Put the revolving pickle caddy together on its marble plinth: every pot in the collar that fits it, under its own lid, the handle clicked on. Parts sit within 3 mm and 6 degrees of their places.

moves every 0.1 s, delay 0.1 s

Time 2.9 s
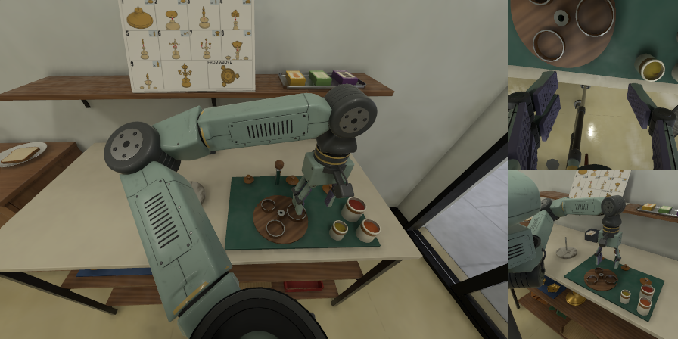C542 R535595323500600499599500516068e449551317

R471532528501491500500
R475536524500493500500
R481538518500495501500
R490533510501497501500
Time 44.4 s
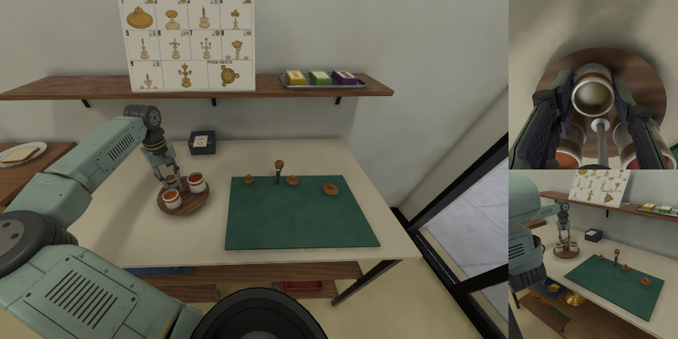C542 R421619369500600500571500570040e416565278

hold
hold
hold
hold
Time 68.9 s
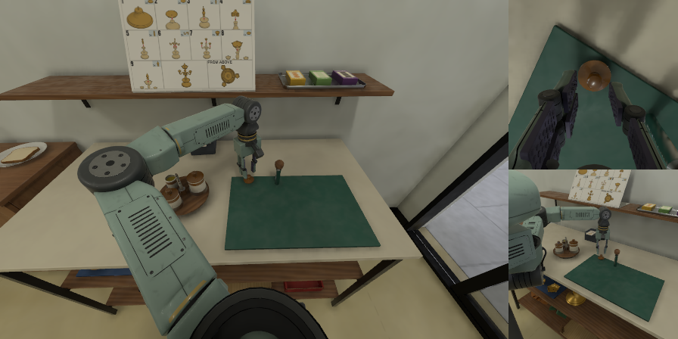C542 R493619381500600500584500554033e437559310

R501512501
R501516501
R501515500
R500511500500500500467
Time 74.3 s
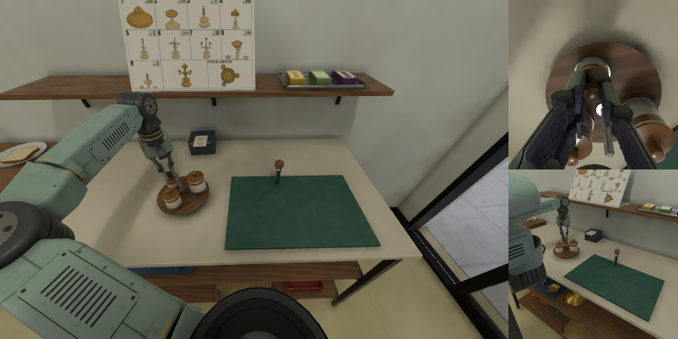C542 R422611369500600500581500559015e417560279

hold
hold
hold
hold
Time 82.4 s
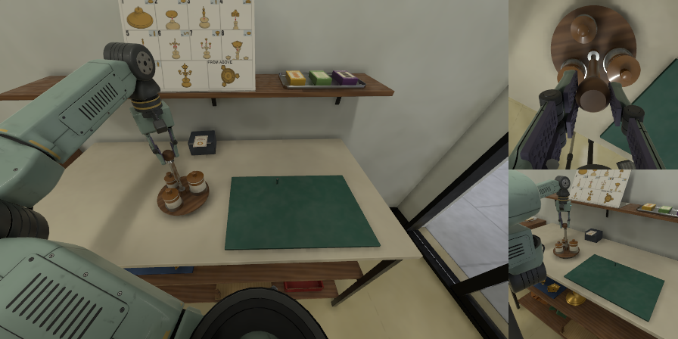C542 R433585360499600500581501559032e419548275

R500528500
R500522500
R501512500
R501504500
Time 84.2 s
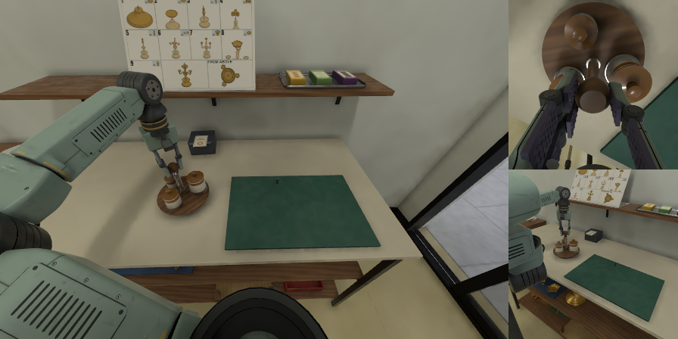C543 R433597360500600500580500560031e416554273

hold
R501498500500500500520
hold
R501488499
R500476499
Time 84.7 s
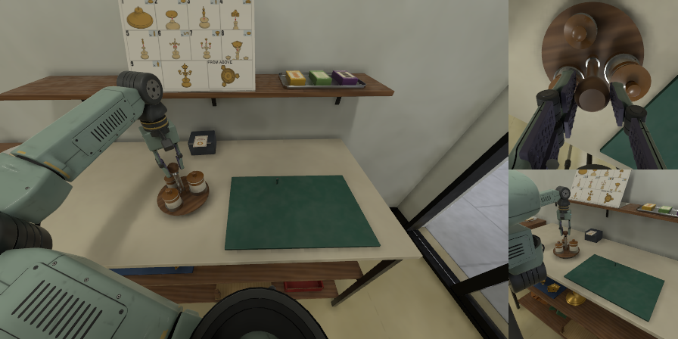C542 R433597361500600500580500560038e416554274

R501463497
R503458493500500500528
R509462483
R512472474
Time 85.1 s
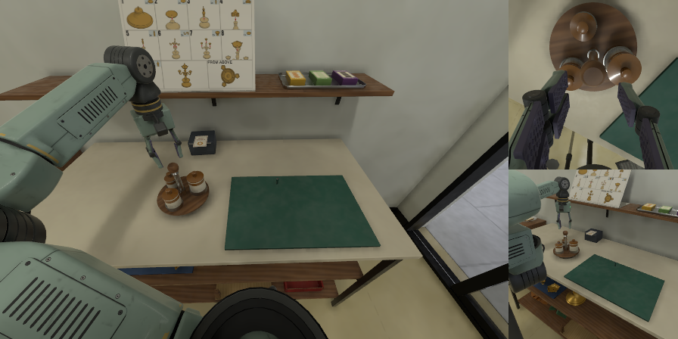C542 R434582359500600500580500560055e419547274

R512482473
R509491480
R505497489
R501500497
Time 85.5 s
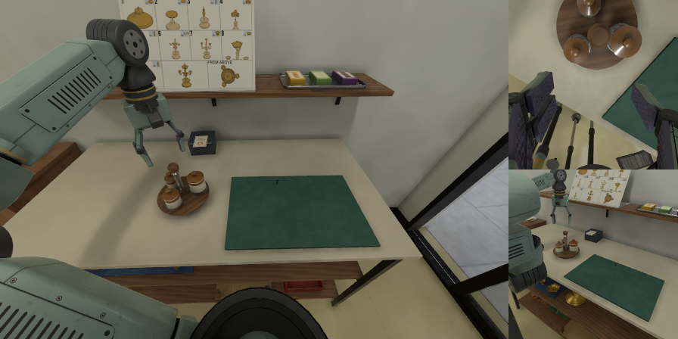C542 R439573349499600501580500559080e418543266

hold
hold
hold
hold
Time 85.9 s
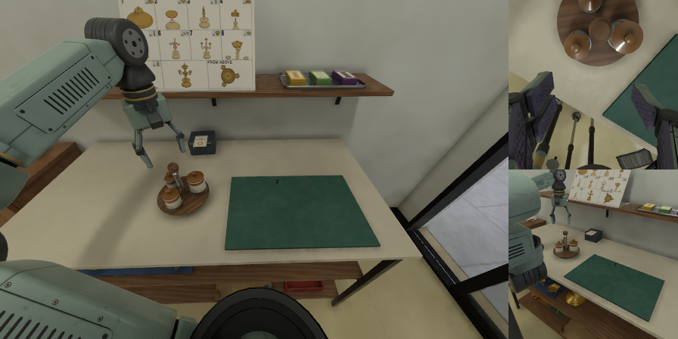C542 R439573348500600500580500560080e418543266

R500500500
hold
hold
hold
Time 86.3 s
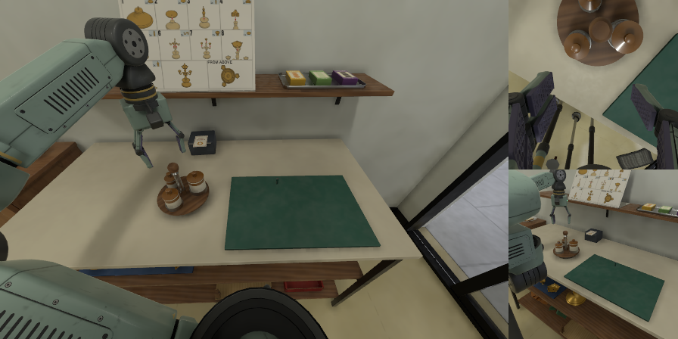C542 R439573348500600500580500560080e418543266

hold
hold
hold
hold
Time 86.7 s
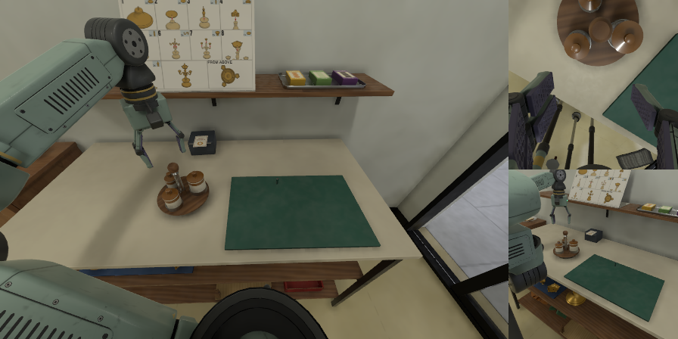C542 R439573348500600500580500560080e418543266

done
